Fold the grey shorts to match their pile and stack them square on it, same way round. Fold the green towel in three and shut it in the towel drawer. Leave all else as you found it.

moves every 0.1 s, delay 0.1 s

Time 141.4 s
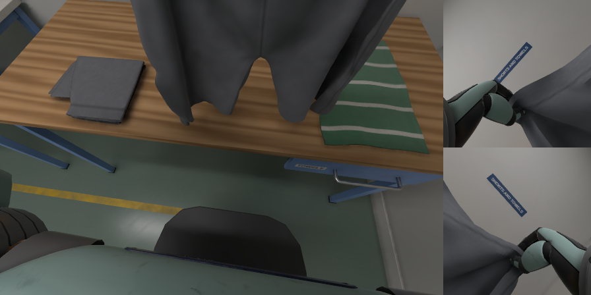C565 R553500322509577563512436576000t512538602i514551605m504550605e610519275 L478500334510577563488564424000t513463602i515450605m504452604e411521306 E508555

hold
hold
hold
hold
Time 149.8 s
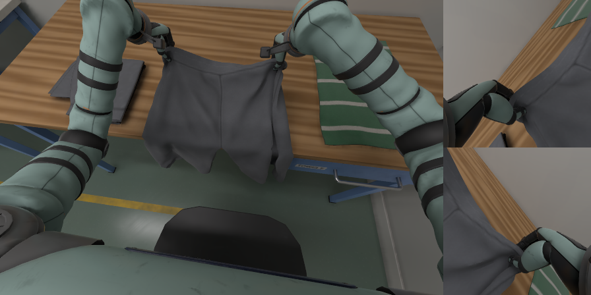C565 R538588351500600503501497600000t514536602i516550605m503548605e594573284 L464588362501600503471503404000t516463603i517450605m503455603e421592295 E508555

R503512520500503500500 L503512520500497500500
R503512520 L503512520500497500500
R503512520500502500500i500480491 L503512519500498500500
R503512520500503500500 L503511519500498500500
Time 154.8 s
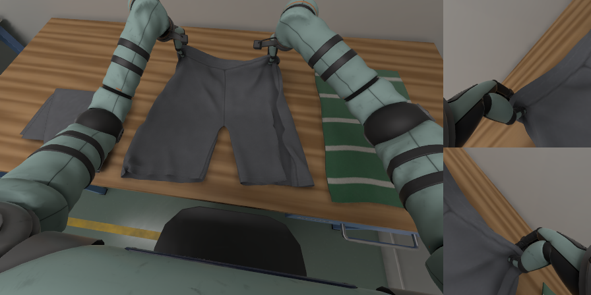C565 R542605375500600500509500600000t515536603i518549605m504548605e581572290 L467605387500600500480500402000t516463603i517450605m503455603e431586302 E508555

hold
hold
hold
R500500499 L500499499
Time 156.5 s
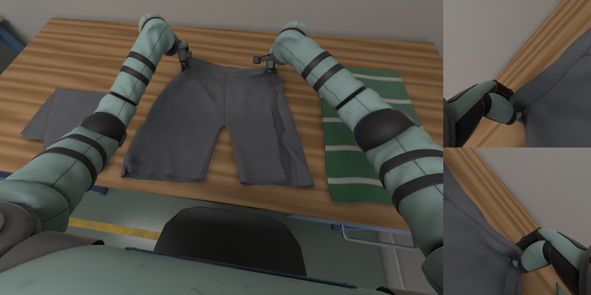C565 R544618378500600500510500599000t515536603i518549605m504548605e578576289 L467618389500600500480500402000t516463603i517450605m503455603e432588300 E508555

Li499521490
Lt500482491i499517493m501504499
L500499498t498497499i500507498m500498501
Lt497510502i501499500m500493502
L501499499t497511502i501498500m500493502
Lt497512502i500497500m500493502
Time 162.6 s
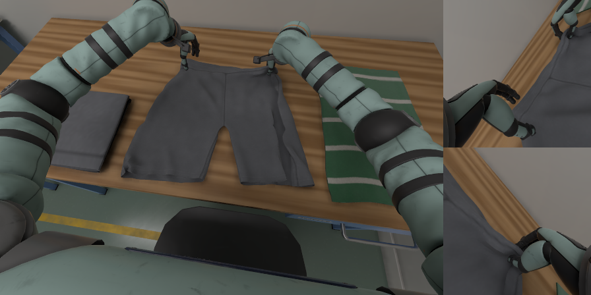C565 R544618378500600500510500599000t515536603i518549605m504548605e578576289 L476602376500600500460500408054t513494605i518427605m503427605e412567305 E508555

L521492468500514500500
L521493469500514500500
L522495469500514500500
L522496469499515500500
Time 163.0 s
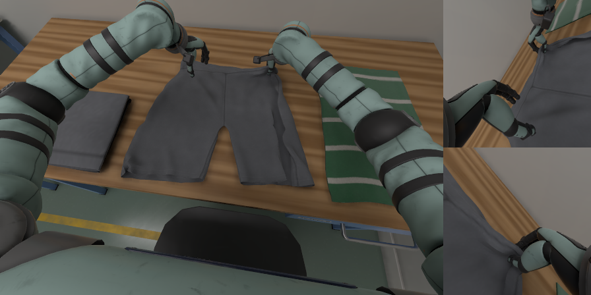C565 R544618378500600500510500599000t515536603i518549605m504548605e578576289 L483600365500600500445500416054t513494605i518427605m503427605e410567304 E508555

L522496469499515500500
L522496469500514500500
L522497469499514500500
L522497470499514500500
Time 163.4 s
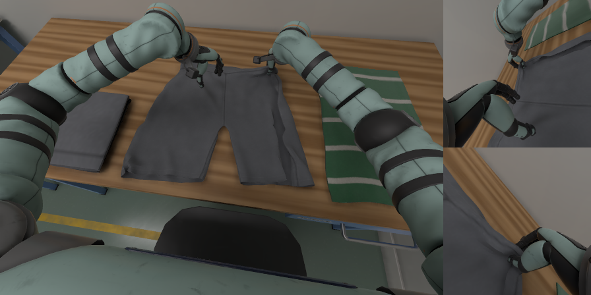C565 R544618378500600500510500599000t515536603i518549605m504548605e578576289 L493598350500600501426500432054t513494605i518427605m503427605e410568304 E508555

L522497470500514499500
L523498470500514499500
L523499470499512500500
L523499470499510500500
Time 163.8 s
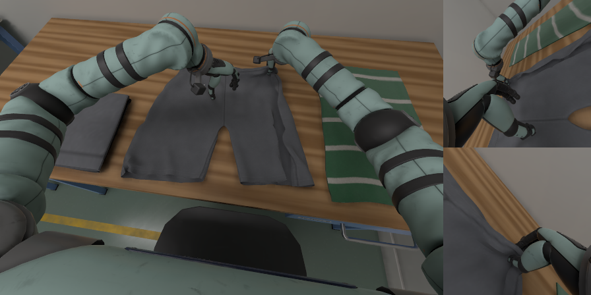C565 R544618378500600500510500599000t515536603i518549605m504548605e578576289 L502598338500600501415501448054t513494605i518427605m503427605e414569305 E508555

L522500471500510500500
L523501470500510500500
L523501470500509500500
L523502470500510500500
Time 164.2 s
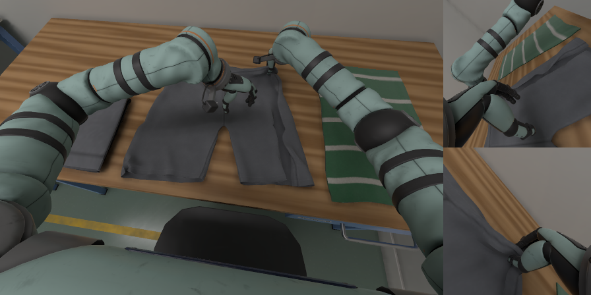C565 R544618378500600500510500599000t515536603i518549605m504548605e578576289 L513599324500600500407500464054t513494605i518427605m503427605e420571307 E508555

L523503471499510500500
L523504471499510500500
L523505471500510499500
L524505471500509499500
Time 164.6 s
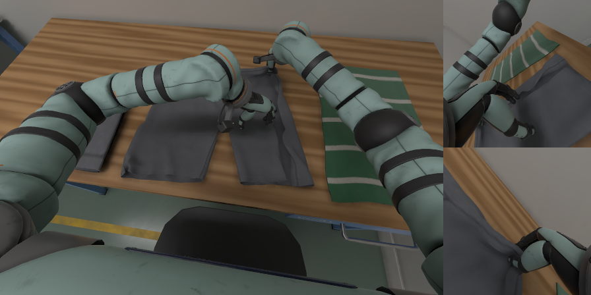C565 R544618378500600500510500599000t515536603i518549605m504548605e578576289 L522600312499600500403499476054t513494605i518427605m503427605e429573309 E508555

L524505471500509500500
L524506471500510500500
L524507471500510500500e526512495
L522507473500509500500e524511494
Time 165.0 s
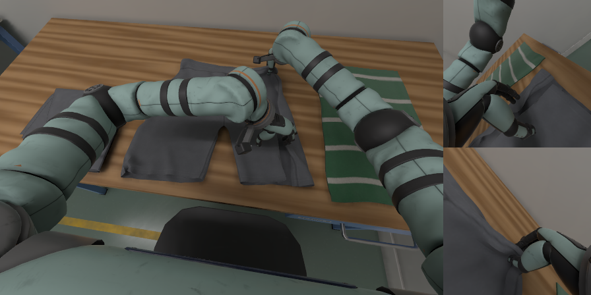C565 R544618378500600500510500599000t515536603i518549605m504548605e578576289 L534604298500600500400500493054t513494605i518427605m503427605e440576309 E508555

L513503483e514506497
L503500494500501499500
hold
hold
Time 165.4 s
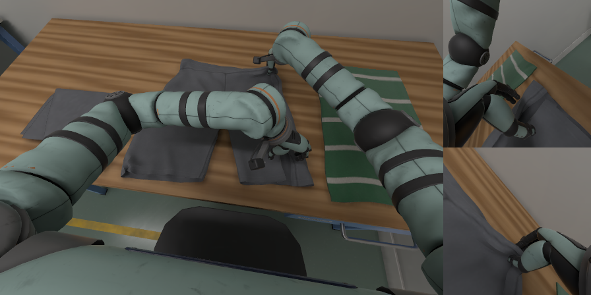C565 R544618378500600500510500599000t515536603i518549605m504548605e577576289 L540606291500600500400500501054t513494605i518427605m503427605e447579307 E508555

hold
hold
L499499499
hold
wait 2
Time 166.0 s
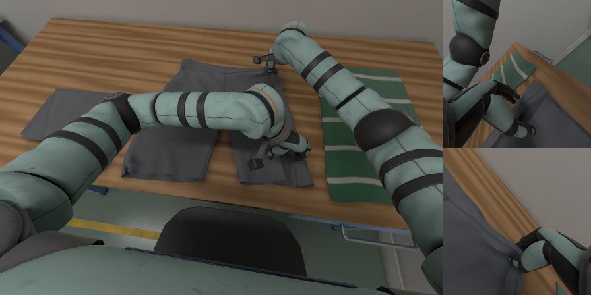C565 R544618378500600500510500599000t515536603i518549605m504548605e578576289 L539606291500600500400500501054t513494605i518427605m503427605e447580307 E508555

L507501496500501500500t500497500i500501500m500501500
L515504493500502500500t500490500i500506500m500503500
L517505492500503500500t500497500i500504500
L516505492t500491500i500506500m500504500
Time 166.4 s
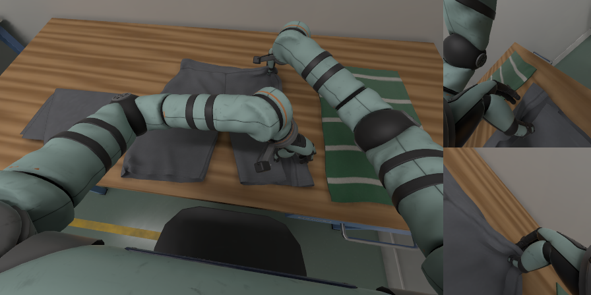C565 R544618378500600500510500599000t515536603i518549605m504548605e578576289 L544608289500600500400500503047t513489605i518430606m503429605e450580306 E508555

L513505493500502500500t500501500i500502500m500502500
L511505494500503500500t500496500i500503500
L508505495t501487498i500509499m500505499
L505506497501502499500t500499500i500501500m500501500
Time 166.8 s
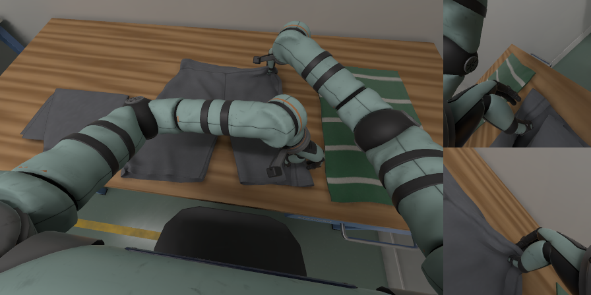C565 R544618378500600500510500599000t515536603i518549605m504548605e578576289 L549610287499600499400500507042t513487605i518433606m503431605e456581305 E508555

L503506498t500503500m500502500
L501506498
L500507498m500501500
L501508498
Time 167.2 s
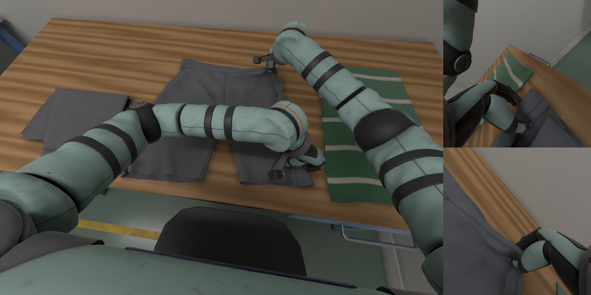C565 R544618378500600500510500599000t515536603i518549605m504548605e578576289 L551614286500600500400500509038t513485605i518435605m503434605e457583303 E508555

L501508499500500500500
L500508499
L499508499
L499508499
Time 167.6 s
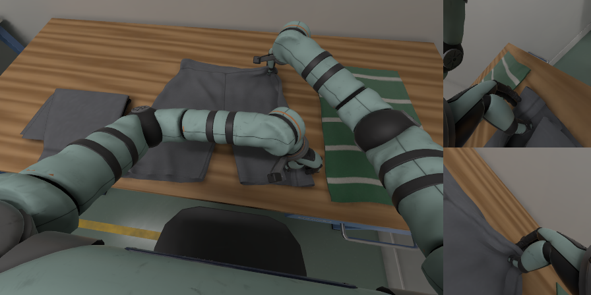C565 R544618378500600500510500599000t515536603i518549605m504548605e578576289 L551619286500600500400500509040t513487605i518435606m503434605e457585302 E508555

hold
L500500499
hold
hold
L499500499t500499500i500501500
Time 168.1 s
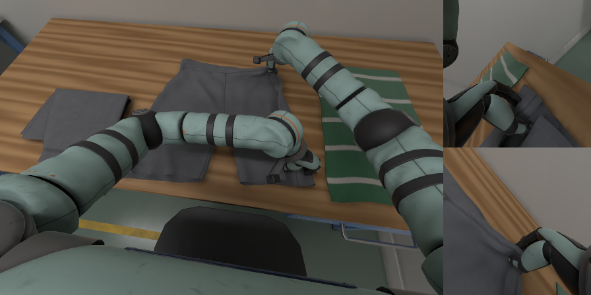C565 R544618378500600500510500599000t515536603i518549605m504548605e578576289 L551621286500600500400500509039t513487605i518435606m503435605e457587301 E508555

L499501499t500494499i500504499m500502500
Lt500497500i500503500
Lt500493499i500505499m500502500
Lt501482496i500512498m500506499
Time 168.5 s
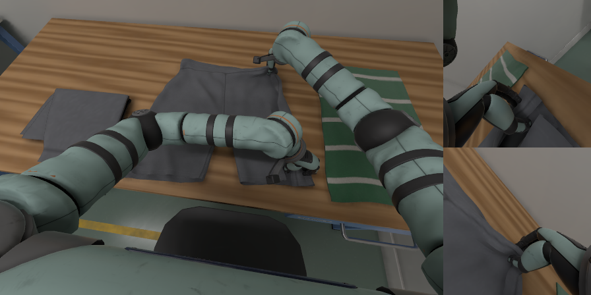C565 R544618378500600500510500599000t515536603i518549605m504548605e578576289 L551621286500600500400500509034t513483604i518438605m503436605e457587301 E508555

Lt502472491i499519495m500510498
Lt503473489i499518494m500511497
Lt502480492i499515495m500510498
L500499499t501491497i500509497
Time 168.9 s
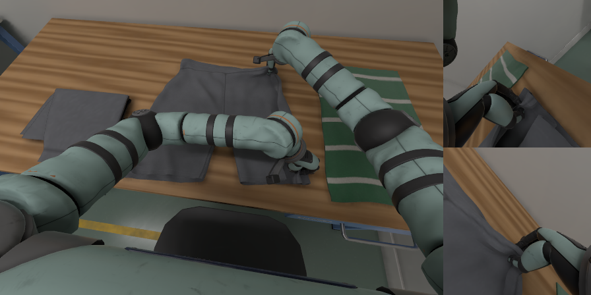C565 R544618378500600500510500599000t515536603i518549605m504548605e578576289 L551621286500600500400500509002t514463599i517450602m503446603e457587301 E508555

Lt501492498i500509498
Lt501493498
L500499499t501492497i500511497m501504499
Lt501492498i500510497
L500499499t500495499i500508498m500503500
Lt500492498i499510497m500503500
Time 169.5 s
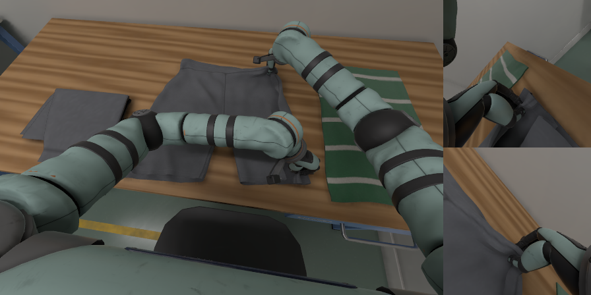C565 R544618378500600500510500599000t515536603i518549605m504548605e578576289 L552621286500600500400500509000t514463601i517450604m504449603e457587301 E508555

Lt501487494i499514495m500505499
L500499499t502483492i499516493m500507498
L501500499t502480489i499519491m500508497
Lt503479489i500520491
Li499520491
L501500499t502478488m500506497
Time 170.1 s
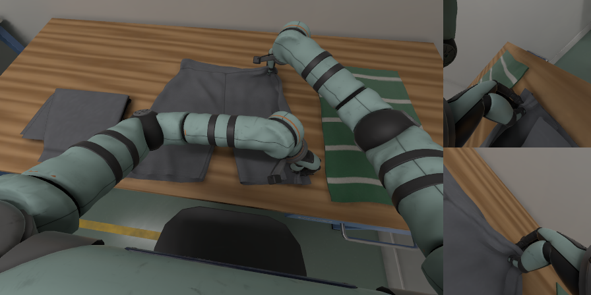C565 R544618378500600500510500599000t515536603i518549605m504548605e578576289 L552621286500600500400500509000t515463602i519451605m504454603e458587301 E508555

Li499521490
Lm501506497
hold
hold
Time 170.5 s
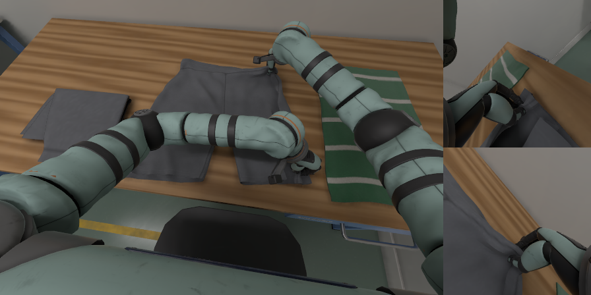C565 R544618378500600500510500599000t515536603i518549605m504548605e578576289 L552621286500600500400500509000t515463602i519451605m504455603e458587301 E508555

hold
hold
R500494498 L498488498t502477487
R500490498501500500500 L496477498500501500500
R499489499502500500500 L495473498500502500500
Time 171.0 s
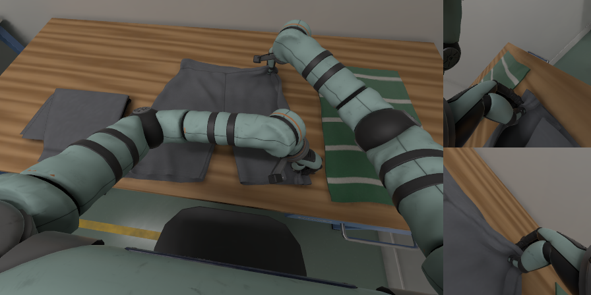C565 R544617378500600500510500599000t515536603i518549605m504548605e578575289 L552619286500600500400500509000t515463602i519451605m504455603e458586302 E508555

R498489499502500500500 L494473498
R498489498 L494473498500502500500i497521490m500507497
R498490498501500500500 L493474498e498488507
R498490499502500499500 L492475499499502500500
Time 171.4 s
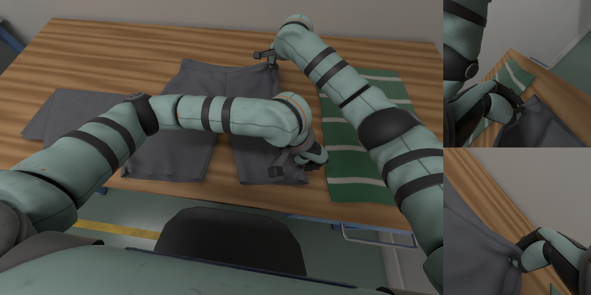C565 R543613378500600503510497599000t515536603i518549605m504548605e579575289 L549606285500600500401500512000t515463602i519451605m504455603e457579306 E508555

R498489499 L492476498499503500500
R497490499501499499500 L491476498500503499500
R496490499501499498500 L490476499500503499500
R495490499502499498500 L489476499500503499500
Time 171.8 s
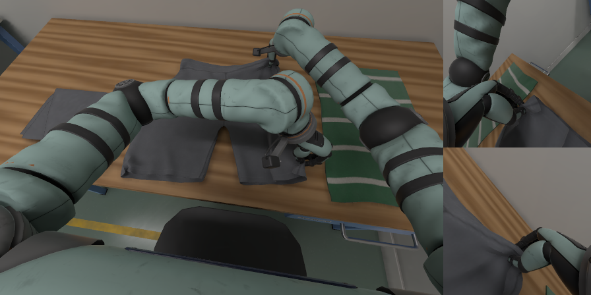C565 R542609378502600505509495599000t515536603i518549605m504548605e579574289 L546596285501600500401501516000t515463602i519451605m504455603e455573309 E508555

R495490499 L488478499
R495490499501500499500 L488478499500502500500
R495490500501500498500 L488478499499503500500
R495491500501499498500 L487479499499503499500e490492503
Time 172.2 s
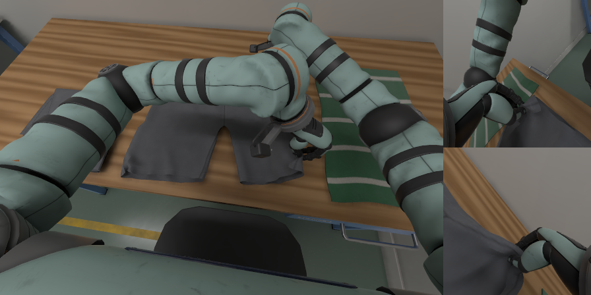C565 R541606378504600507509493599000t515536603i518549605m504548605e578573290 L541588285502600500402502518000t515463602i519451605m504455603e452566312 E508555

R494492499502499499500 L487480499500503499500
R493492499502500499500 L487481499500503499500i497522490
R494492499502500498500 L487482499500504499500
R493492500502499498500 L486483500500504499500
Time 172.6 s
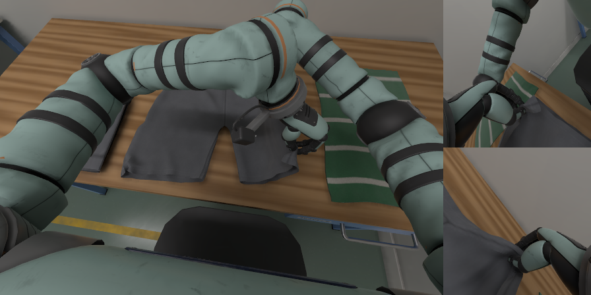C565 R538603378506599509508491599000t515536603i518549605m504548605e577572291 L536579285504600499403504523000t515463602i519451605m504455604e447562314 E508555

R492492500501499498500 L485483500499503499500t502476487
R491493499501499498500 L485484499499503499500
R490493499502499498500 L485485499500503500500
R490493500502500498500 L484485500500504500500m500507496
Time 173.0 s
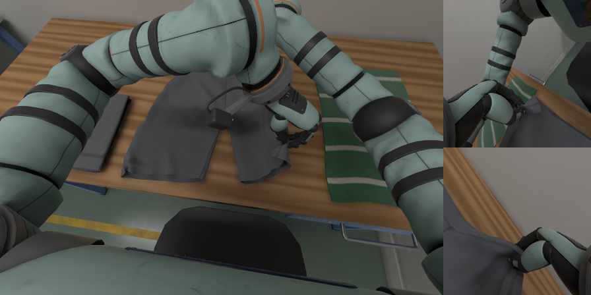C565 R534600379509599511506488599000t515536603i518549605m504548605e575570292 L529572286506600498404506529000t515463602i519451606m504455604e442558315 E508555

R490493500502500499500 L485486500499503499500t502476486i497523489m500508496
L491491499
R498498499 L497496498500501500500
Lt502475486
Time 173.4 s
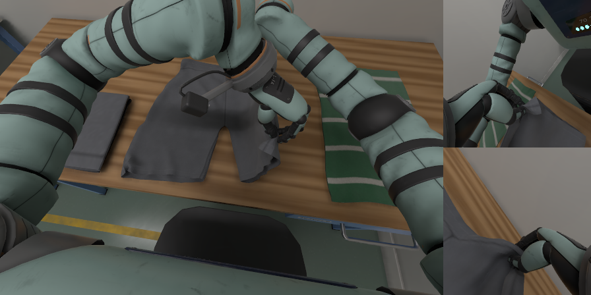C565 R531598379511599513506486599000t515536603i518549605m504548605e572569293 L524567286507600497405507532000t515463602i519452606m504455604e437555315 E508555

hold
hold
R500498499
hold
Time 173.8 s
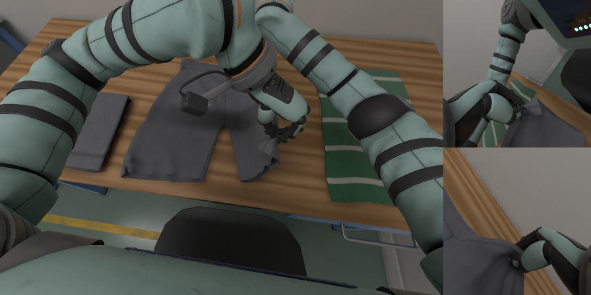C565 R531598379511599513506486599000t515536603i518549605m504548605e572569293 L524567286507600498406507532000t515463603i519451606m504455604e436555315 E508555

hold
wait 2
Lm500508496
hold
B500503500
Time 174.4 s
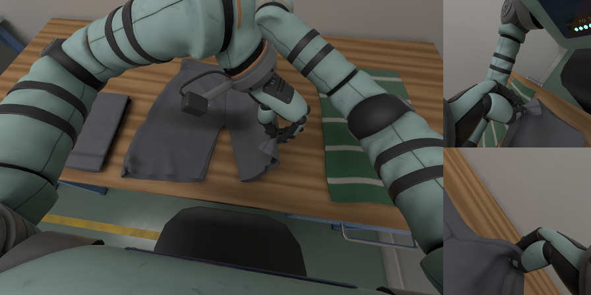C565 R531598379511599513506486599000t515536603i518549605m504548605e572569293 L524567286507600498406507532000t515463603i519451606m504455604e436555315 E508555

B500512500
R499498499500500499500 B500525500
B500538500
L492498500 B500548500
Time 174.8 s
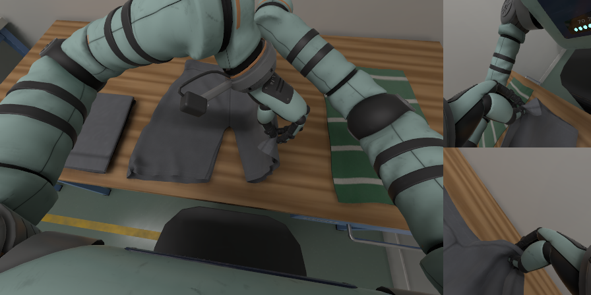C565 R530598380511599513505486599000t515536603i518549605m504548605e571569293 L523567286506600498406506532000t515463603i519451606m503456604e436555315 E508555

B500555500
B500559500
B500559500
B499555500
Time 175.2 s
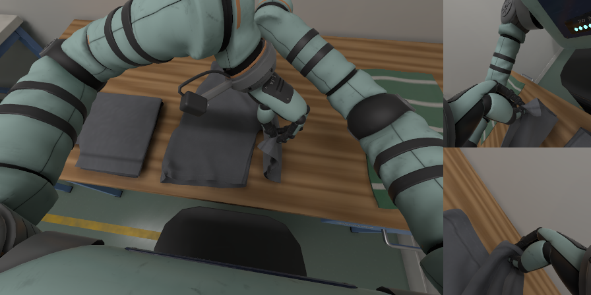C565 R531598379511598513505486599000t515536603i518549605m504548605e575569292 L524567286507600498406507532000t515463603i519451606m503456604e440555314 E508555

B499547500
R502498498 B500537500
B500525500
B500511500
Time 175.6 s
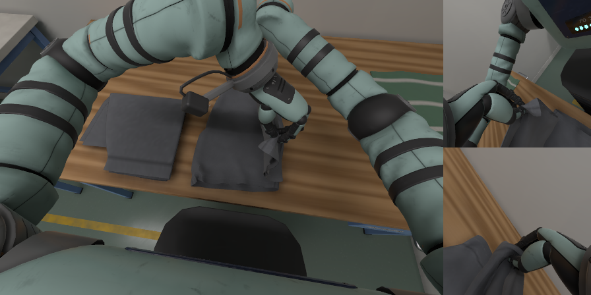C565 R532598379512598513505486599000t515536603i518549605m504548605e575569292 L524567286507600498406508532000t515463603i519452606m503456604e440555315 E508555

hold
hold
hold
hold
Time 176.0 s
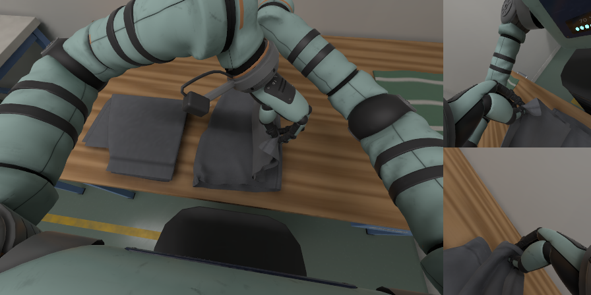C565 R531598379511599513506486599000t515536603i518549605m504548605e571569293 L524567286506600498406507532000t515463603i519452606m503456604e436555315 E508555

hold
hold
hold
hold
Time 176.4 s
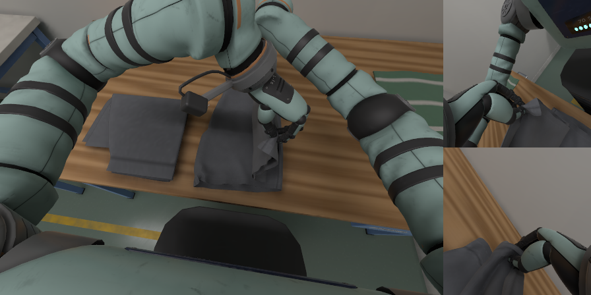C565 R531598379512598513505486599000t515536603i518549605m504548605e572569293 L524567286507600498406507532000t515463603i519452606m503456604e437555315 E508555

hold
hold
hold
hold
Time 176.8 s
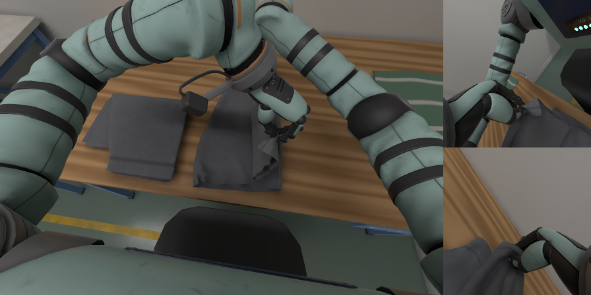C565 R531598379511599513505486599000t515536603i518549605m504548605e572569293 L524567286507600498406507532000t515463603i519452606m503456604e436555315 E508555

hold
hold
hold
hold
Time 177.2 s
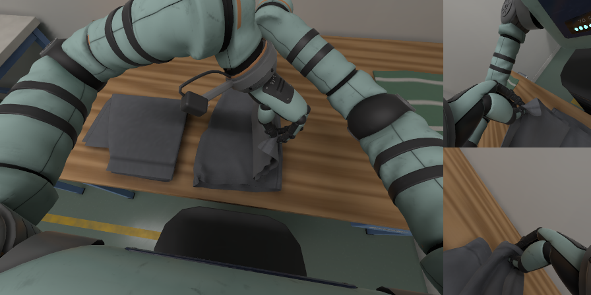C565 R531598379511599513505486599000t515536603i518549605m504548605e572569293 L524567286507600498406507532000t515463603i519452606m503456604e436555315 E508555

hold
hold
hold
hold
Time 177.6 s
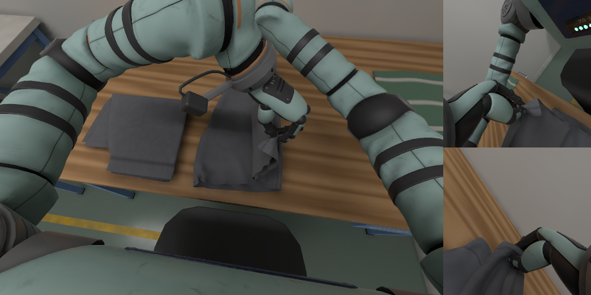C565 R531598379511599513505486599000t515536603i518549605m504548605e572569293 L524567286507600498406507532000t515463603i519452606m503456604e436555315 E508555

hold
hold
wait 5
R503497498 L506496499
R505496497 L513493498500500501500
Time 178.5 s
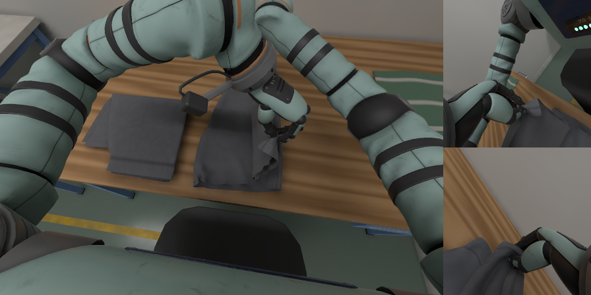C565 R531598379511598513505486599000t515536603i518549605m504548605e572569293 L524567286507600498406507532000t515463603i519452606m503456604e436555315 E508555

R506495497 L516493498
R507495497 L516493498501500501500
R506496498 L515494497
R505496498 L514496497
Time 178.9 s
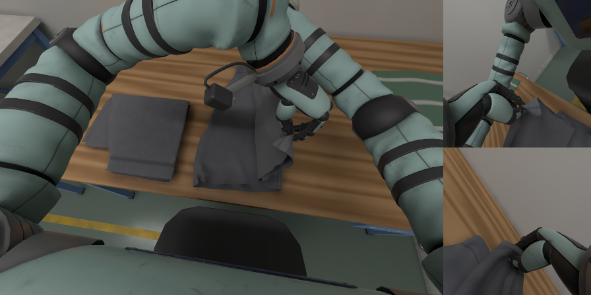C565 R534597379511599513505486599000t515536603i518549605m504548605e574570292 L531565286505600498406505533000t515463603i519452606m503456604e443552316 E508555

R505496498 L513497497500499500500
R505496498 L514498496
R505496497 L514498496501499500500
R506497497 L514498497501499501500
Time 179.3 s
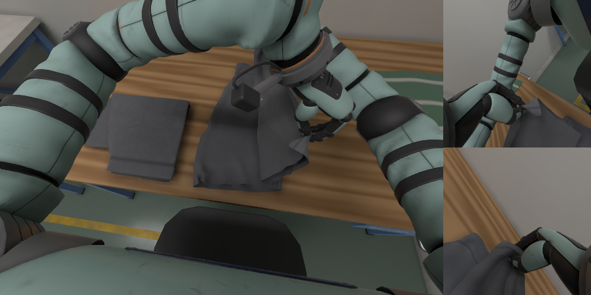C565 R536596378511599513505486599000t515536603i518549605m504548605e576570292 L537565285504600498405505532000t515463603i519452606m503456604e449550316 E508555

R506497498 L513499497
R505497498 L513499496500499500500
R504497498 L513499496500498500500e513503498
R504497498 L512500497
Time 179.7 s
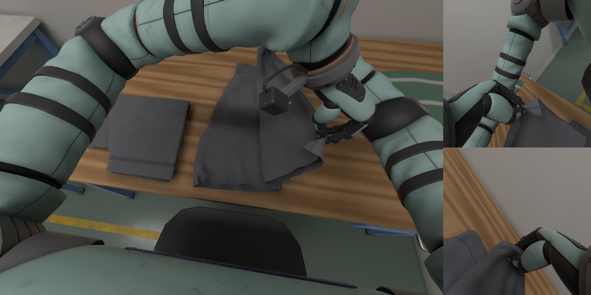C565 R539595378511599513505486599000t515536603i518549605m504548605e578570291 L542565284503600498405503530000t514463603i519452606m503456604e456548315 E508555

L507499498
R501498499
L499498498
hold
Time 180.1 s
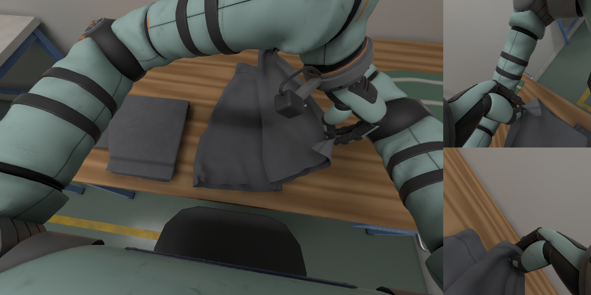C565 R540595377511599513505486599000t515536603i518549605m504548605e579570291 L546565284503600499404503529000t514463603i519452606m503456604e459548315 E508555

hold
hold
hold
hold
